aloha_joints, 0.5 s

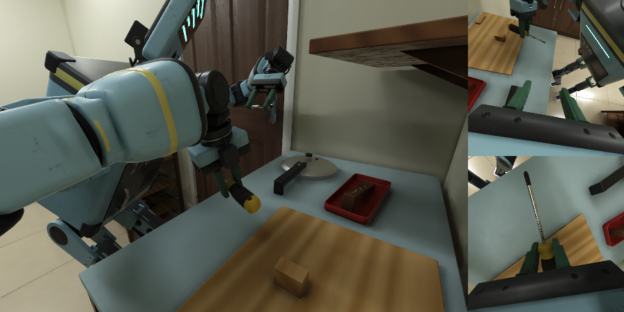R joints 134 55 -84 129 -80 82 -59, 428 -174 132, 14 23 -96, 70 66 27, 26. L joints 133 47 -72 96 140 -91 -56, 448 145 273, -33 -62 -71, -88 47 0, 58. Torso joints 307. Base. Camera 529 -571 349, -22 92 -33, 98 22 -3
[2.323, 0.823, -1.256, 1.679, 2.445, -1.594, -0.980, 0.52, 2.346, 0.961, -1.466, 2.248, -1.401, 1.438, -1.031, 0.24, 0.307, 0.000, 0.000, 0.000]

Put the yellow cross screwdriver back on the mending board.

[2.323, 0.823, -1.256, 1.679, 2.445, -1.594, -0.980, 0.52, 2.337, 1.063, -1.538, 2.194, -1.424, 1.556, -0.589, 0.00, 0.307, 0.000, 0.000, 0.000]
